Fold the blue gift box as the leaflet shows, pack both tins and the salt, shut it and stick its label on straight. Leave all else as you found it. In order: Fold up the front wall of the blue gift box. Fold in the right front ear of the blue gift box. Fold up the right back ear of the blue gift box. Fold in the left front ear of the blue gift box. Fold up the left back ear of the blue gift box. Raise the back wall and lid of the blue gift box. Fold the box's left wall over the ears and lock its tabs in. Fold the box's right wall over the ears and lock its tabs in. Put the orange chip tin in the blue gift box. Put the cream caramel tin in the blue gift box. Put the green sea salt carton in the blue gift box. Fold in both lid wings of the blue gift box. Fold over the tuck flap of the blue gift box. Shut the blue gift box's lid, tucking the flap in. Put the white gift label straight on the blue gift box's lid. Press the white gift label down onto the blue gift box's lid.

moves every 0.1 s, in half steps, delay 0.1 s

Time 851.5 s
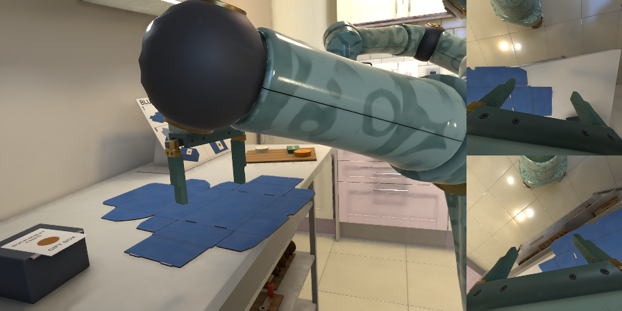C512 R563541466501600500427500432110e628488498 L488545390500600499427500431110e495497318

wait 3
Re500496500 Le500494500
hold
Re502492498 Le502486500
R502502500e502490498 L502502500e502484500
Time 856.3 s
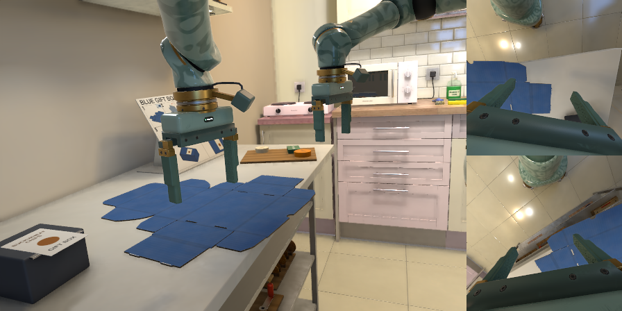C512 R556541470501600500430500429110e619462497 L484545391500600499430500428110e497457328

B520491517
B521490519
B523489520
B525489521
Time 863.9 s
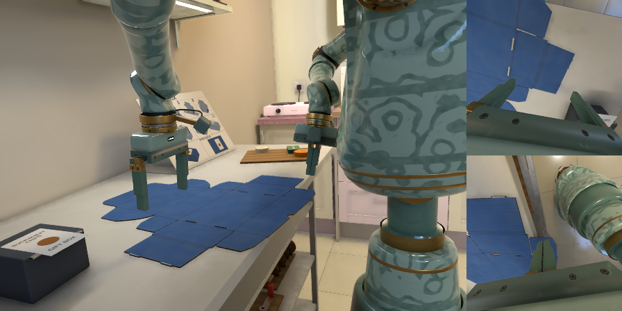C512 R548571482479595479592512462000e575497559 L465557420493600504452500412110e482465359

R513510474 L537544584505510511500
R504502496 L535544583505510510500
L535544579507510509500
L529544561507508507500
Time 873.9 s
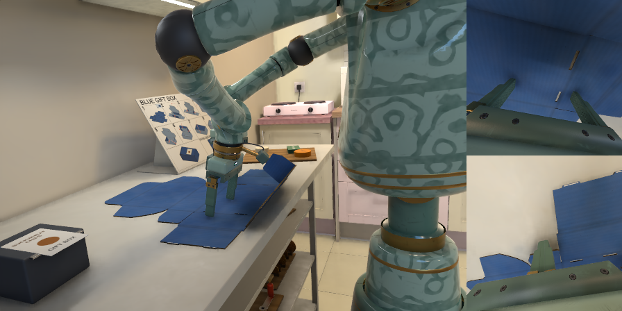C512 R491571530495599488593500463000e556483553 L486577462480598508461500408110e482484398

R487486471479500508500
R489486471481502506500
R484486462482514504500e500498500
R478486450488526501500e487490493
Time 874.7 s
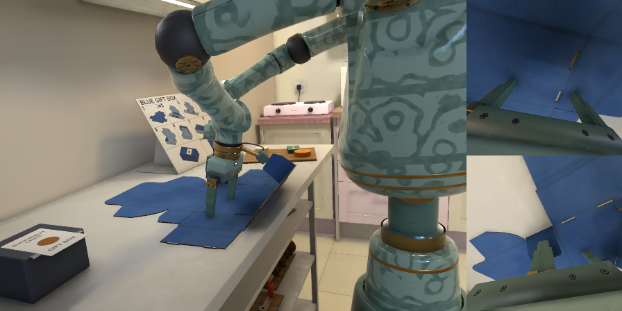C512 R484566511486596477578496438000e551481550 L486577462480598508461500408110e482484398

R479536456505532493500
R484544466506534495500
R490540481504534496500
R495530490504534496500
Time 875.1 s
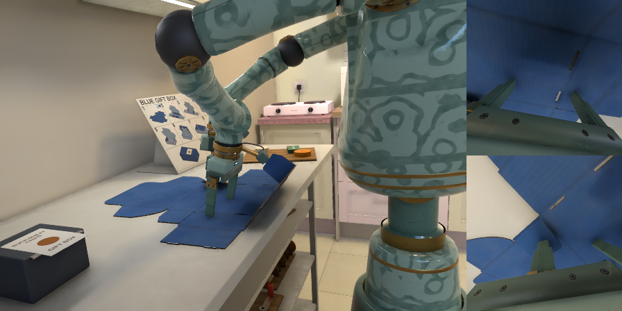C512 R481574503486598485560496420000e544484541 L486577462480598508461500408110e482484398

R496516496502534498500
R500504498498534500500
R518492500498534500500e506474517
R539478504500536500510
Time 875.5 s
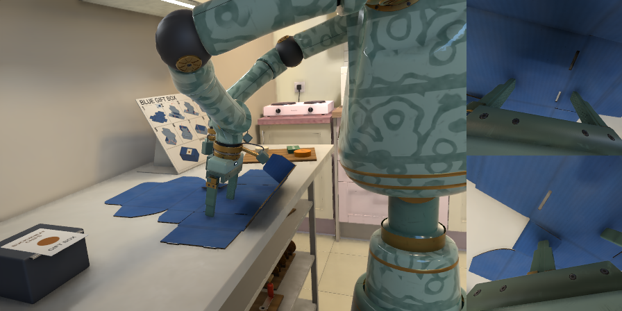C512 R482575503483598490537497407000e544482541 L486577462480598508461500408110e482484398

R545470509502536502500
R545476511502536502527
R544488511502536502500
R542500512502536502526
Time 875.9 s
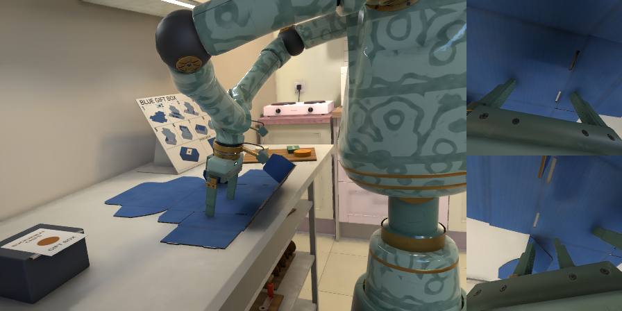C512 R491570505479598496514499401037e547475547 L486577462480598508461500408110e482484398

R539506510502536504500
R535508510502536504519
R525516507502536504500e504506504
R513522505501534506517e500516496
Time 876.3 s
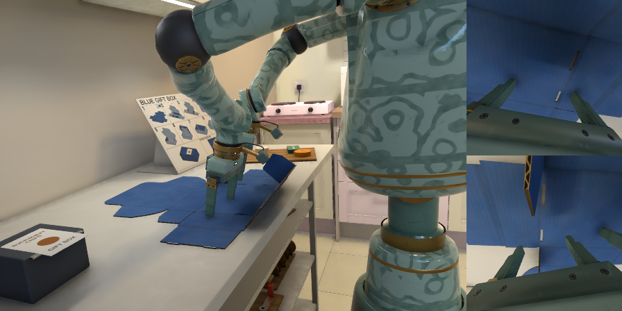C512 R500571507476597505483501401083e550475550 L486577462480598508461500408110e482484398

R506524501499534508500e499524494
R506526503499530506500
R504534502500518504500
R500536502 L501526494500506498463
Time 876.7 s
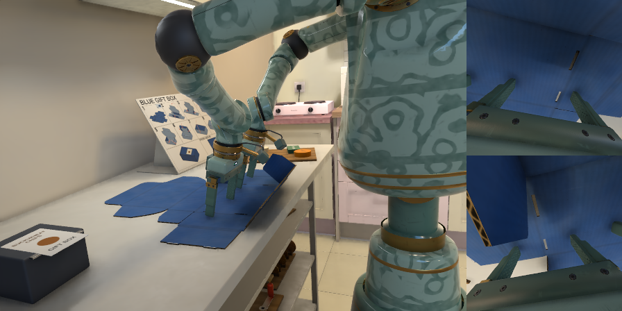C512 R502577508472596511464500407100e550480549 L486577462480598508461500408110e482484398

R500532500 L504510496500510496500
L503496490497518494460e493484489
L498486462497526494477
L498482428497532494465
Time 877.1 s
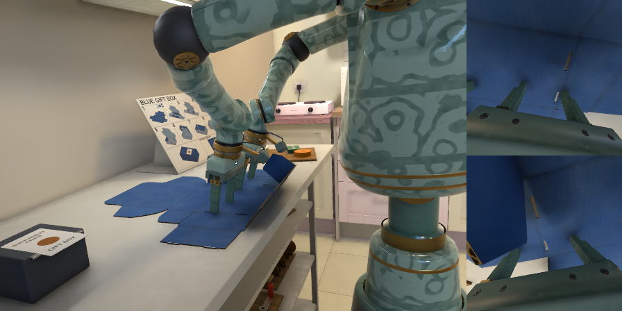C512 R502577508472595511464500407100e550480549 L487576458483598509451499413051e480482394

L500486407497536492500
L497488404497536492480
L497488404495536492500
L502490405495536492488
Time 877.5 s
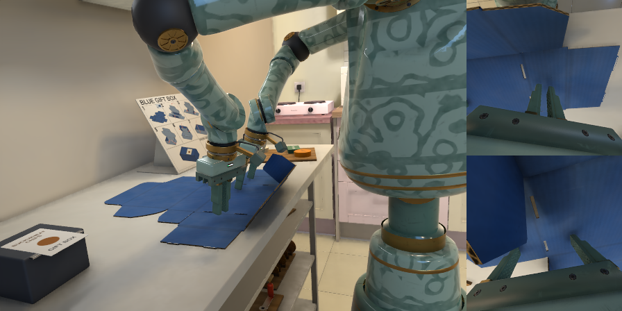C512 R502577508472595511464500407100e550481549 L487573437491599510429501429012e479476373

L515494414497534492500e520492409
L532500424497534492500e527510413
L558508443499534494500e525518437
L580516459501534494500e521520455
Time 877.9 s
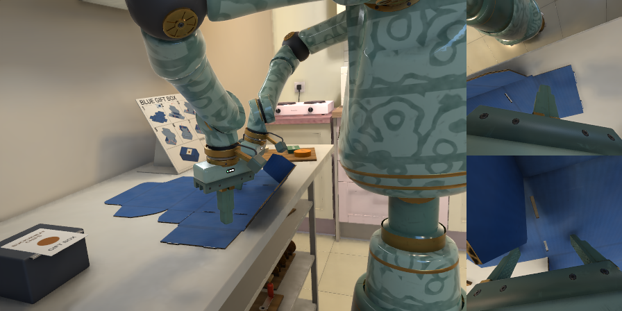C512 R502577508472595511464500407100e550481549 L495572420498599511413504450000e484477355

L591518470503534494500e522530463
L587518482503534494500e519538476
L565514525502534498500
L541512566502530502500
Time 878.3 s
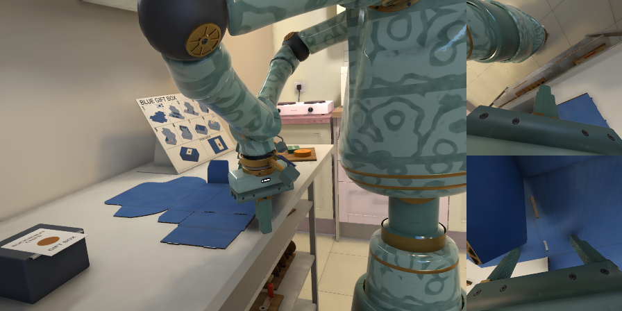C512 R502577508472595511464500407100e551481549 L513575418504599513404508475000e487485353

L520508556500518500500
L504502522500506500500
hold
hold
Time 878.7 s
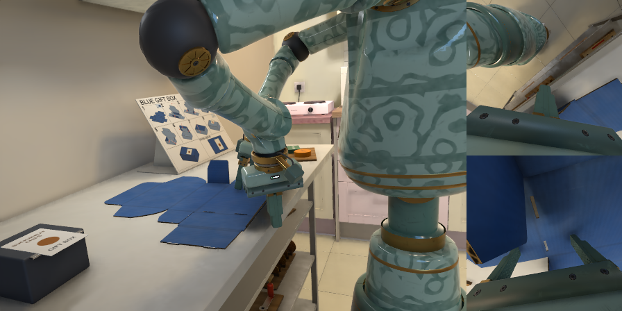C512 R502577508472595511464500407100e550480549 L516576425504599513402507483000e485487361

hold
hold
hold
L494502501
L492502501
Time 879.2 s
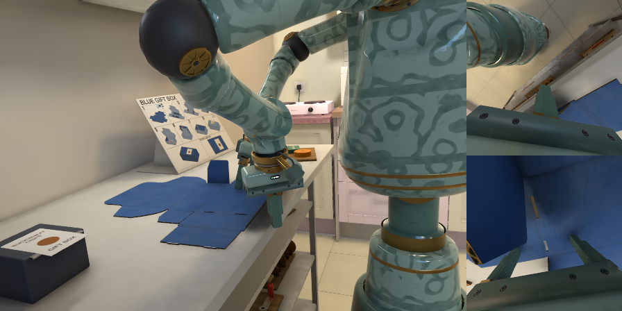C512 R502577508472595511464500407100e550480549 L516576425505599513402507483000e485487361

L492502503
hold
hold
L461498514500510500500
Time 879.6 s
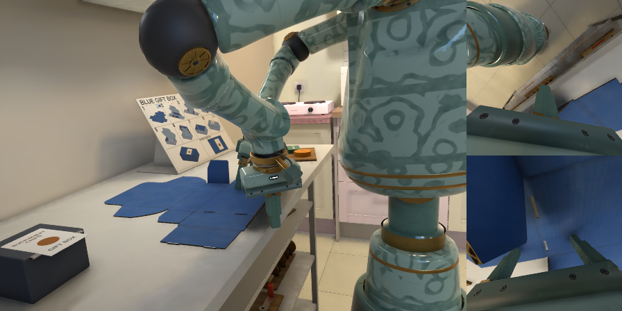C512 R502577508472595511464500407100e550480549 L516576425505599513402507483000e485487361

L425498530500520502500
L416496539500524502500
L424496541500524502500
L439494545502526504500
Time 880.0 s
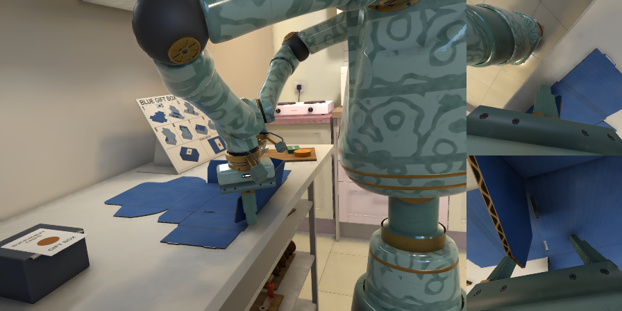C512 R502577508472595511464500407100e550480549 L500576432505599513400506499000e482482366

L453492551502530504500
L470490558500532504500
L485488562501530506500
L507488564503532506500
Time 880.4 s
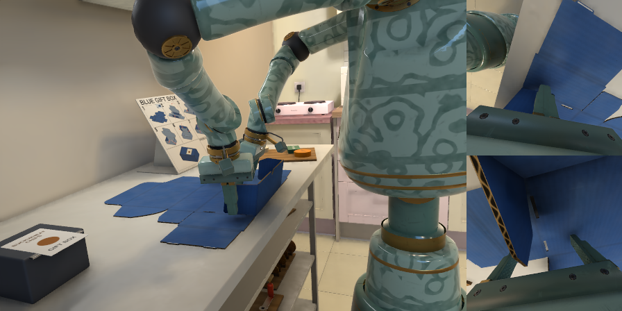C512 R502577508472595511464500407100e550480549 L494574442505599513402503519000e480480374

L527488561502532504500
L544488551500520502500
L555486540e500492550
L559486524
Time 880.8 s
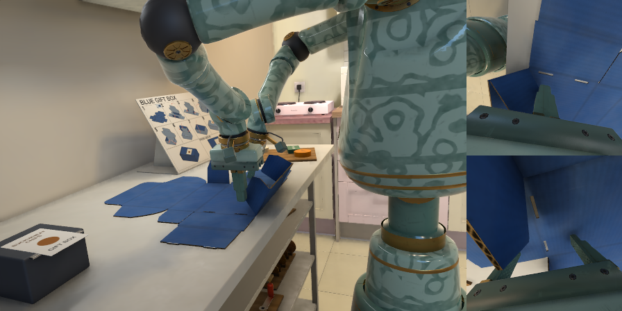C512 R502577508472595511464500407100e550480549 L503570455505599513407500537000e479479389

L551488510
L530494503
L502500502
L459508511
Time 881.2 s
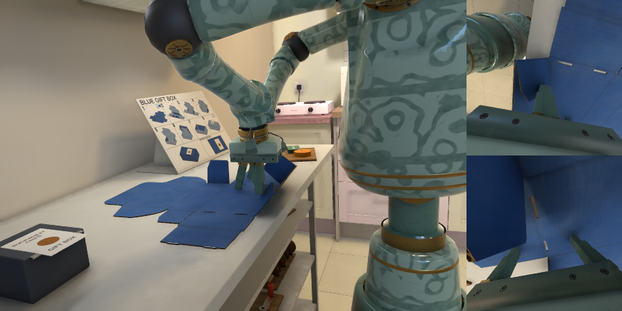C512 R502577508472595511464500407100e550481549 L510568457505599513407499537000e480479392

L422514519498502500500
L407514516496502500500
L407512510494500501500
L411512494494498503500
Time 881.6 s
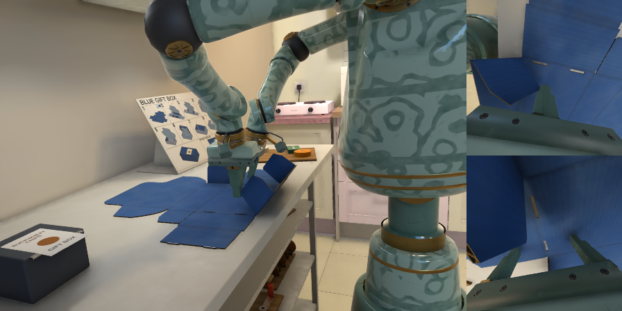C512 R502577508472595511464500407100e550480549 L492571459504599510407500537000e480479393

L415510475492500505500
L417508455489500505500
L419506444489500505500
L419508443489500505500
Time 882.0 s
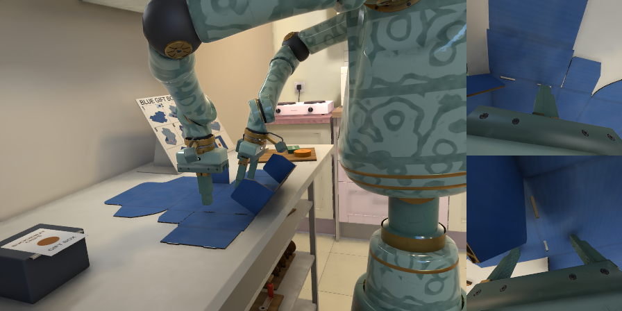C512 R502577508472595511464500407100e550480549 L475573451501600503407500537000e479479388

L416510447487500506500
L414512453487500506500
L421516458489500505500
L449524475492500503500
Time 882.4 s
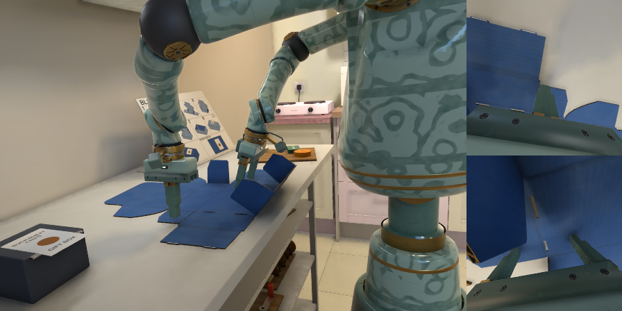C512 R502577508472595511464500407100e550480549 L457575440497600494407500537000e479481387

L481530494
L496522502e503506512
hold
hold
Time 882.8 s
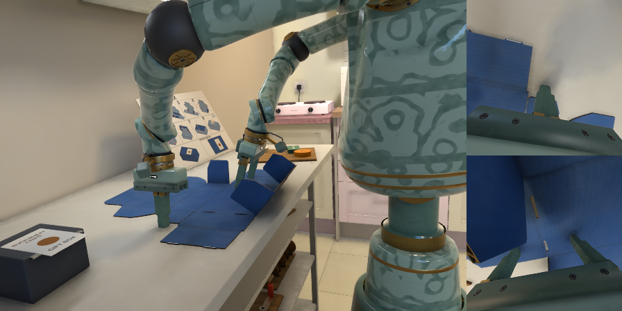C512 R502577508472595511464500407100e550480549 L455579439497600492407500537000e480483389

hold
hold
L501506512
L507504523
L509504527
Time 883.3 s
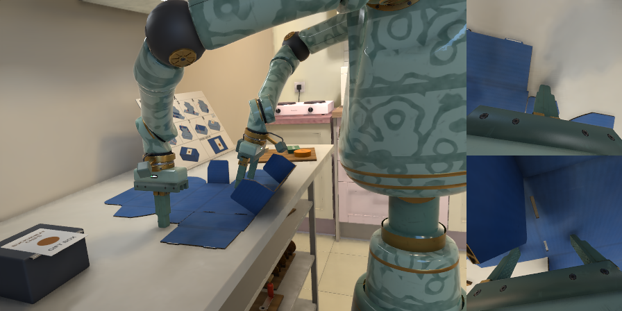C512 R502577508472595511464500407100e550480549 L455579439497600492407500537000e480483389

L504502520
L504494514508500497500
L504486514515500494500
L504486514513500494500
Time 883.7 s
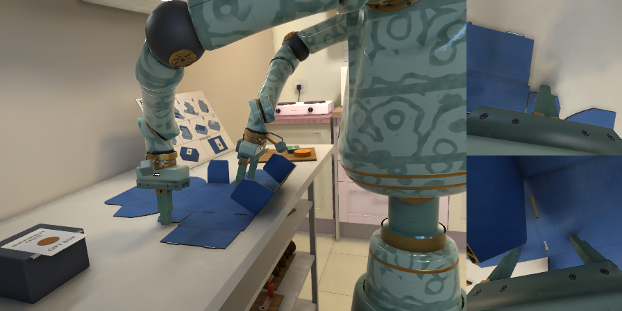C512 R502577508472595511464500407099e550480549 L456577441498600496407500537000e480482388

hold
hold
L499502506
hold
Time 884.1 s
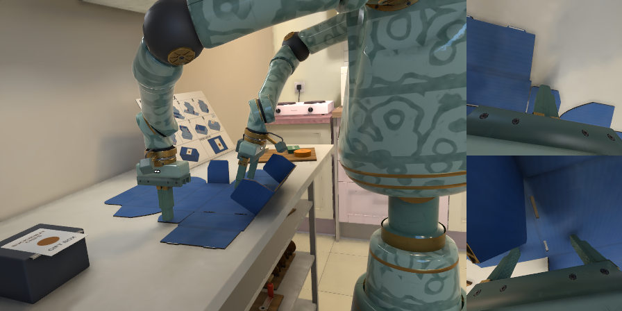C512 R502577508472595511464500407099e550480549 L457576443499600498407500537000e480482388

hold
hold
L498502500
hold
hold
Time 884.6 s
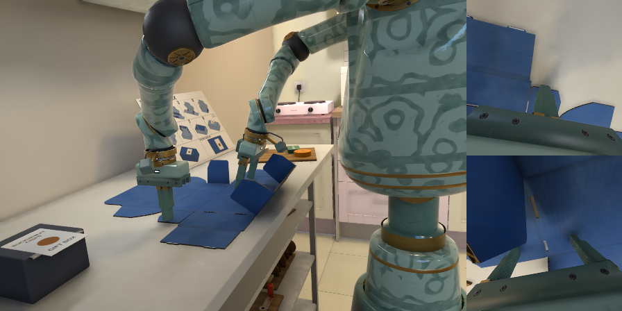C512 R502577508472595511464500407099e550480549 L457576443499600499407500537000e480482387

hold
L490504483492500503500
L482508468487500506500
L485516475490500503500
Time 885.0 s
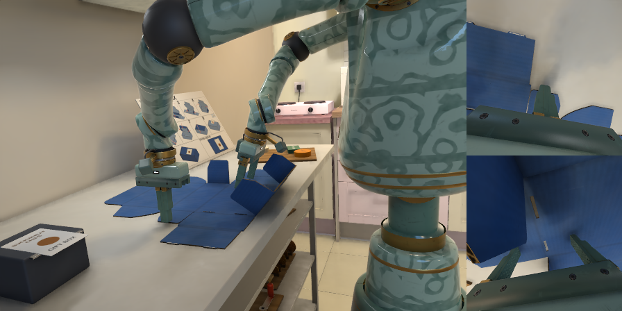C512 R502577508472595511464500407099e550480549 L456577439497600494407499537000e480482387

L493522491
L498518500
hold
hold
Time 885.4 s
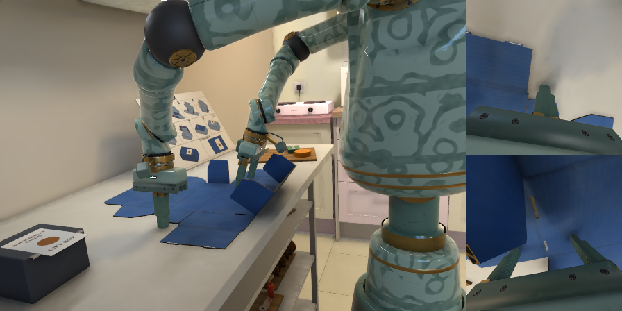C512 R502577508472595511464500407099e550480549 L455579438497600492407500537000e480483388

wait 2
L504508518
L509506531
L512506533
L507504525
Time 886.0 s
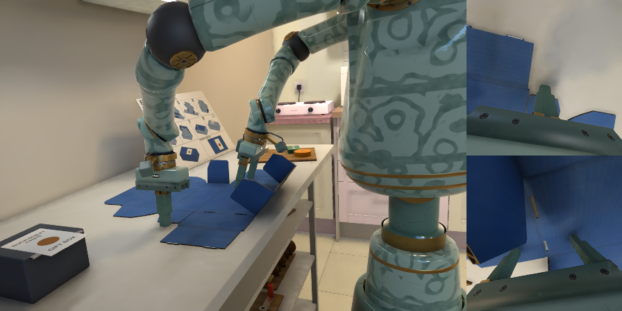C512 R502577508472595511464500407099e550480549 L456579441496600492407500537000e480483391

L504496516508500497500
L506486515515500494500
L506486515513502494500
hold
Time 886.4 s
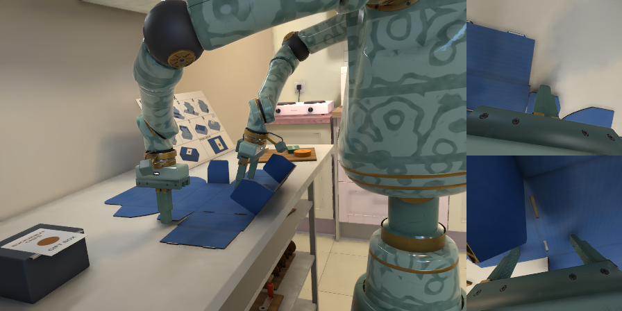C512 R502577508472595511464500407099e551480549 L456577441498600496407499537000e480483388

hold
hold
L506484521519500492500
L509470527533500486500
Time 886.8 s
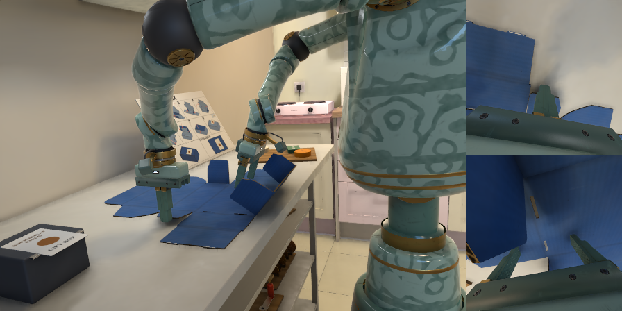C512 R502577508472595511463500407099e551480549 L456576442498600498407499537000e480482387

L512470533533502486500
L514482535525502487500
L509486529521500490500e500502484
L509486529519500492500
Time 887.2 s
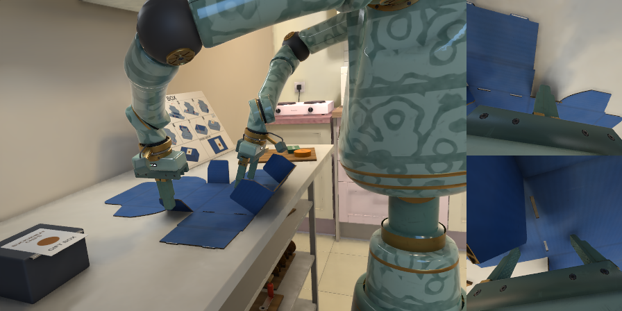C512 R502577508472595511463500407100e550481549 L459570448508598521407500537000e480482378

L512486539515500494500
L518486552510500495500
L521490560502500498500
L521496562496500500500
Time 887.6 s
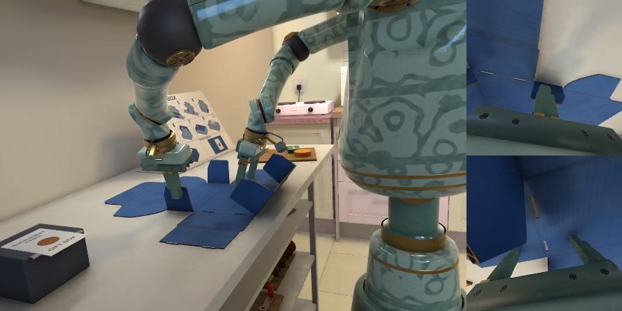C512 R502577508472595511463500407100e550481549 L462567456511595528407500537000e480482380

L520510558492500503500
L518524554490500503500
L513536545492500503500
L510542533492500505500
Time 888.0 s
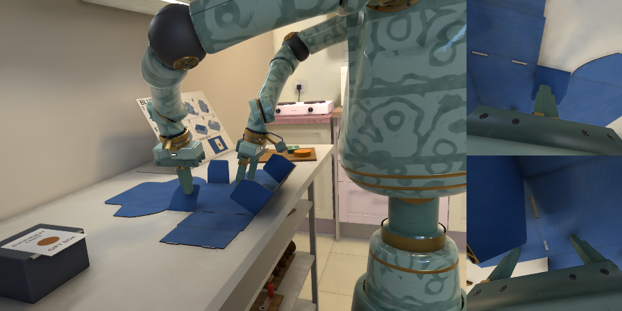C512 R502577508472595511463500407100e550481549 L468571469509597521407500537000e481485396

L504540520492500505500e511514547
L501532512492500503500
hold
L494504501498500502500
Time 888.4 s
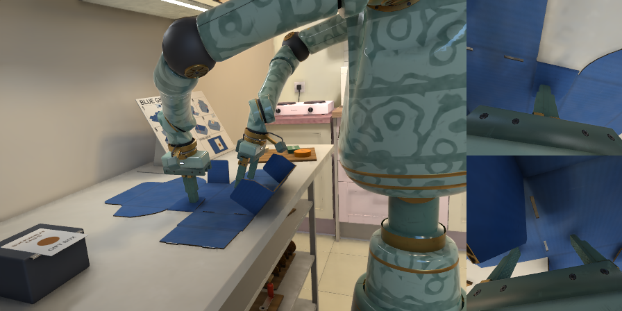C512 R502577508472595511463500407100e550480549 L469576472506598517407500537000e483487402

L475482495495500507500
L451460491489500513500
L431466496489498513500
L423488498489498511500
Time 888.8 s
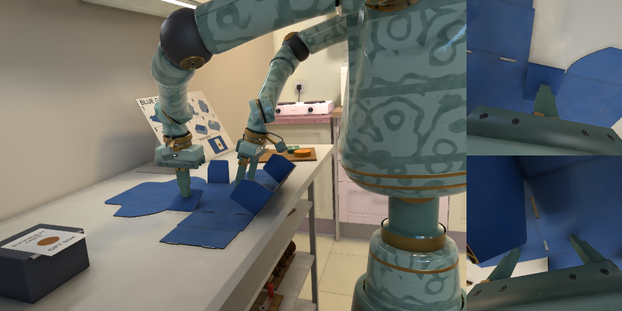C512 R502577508472595511463500407100e550481549 L460570470498599511407495537000e483483405

L430502486487500507500
L444508470489500507500
L467506475492498505500
L487504491
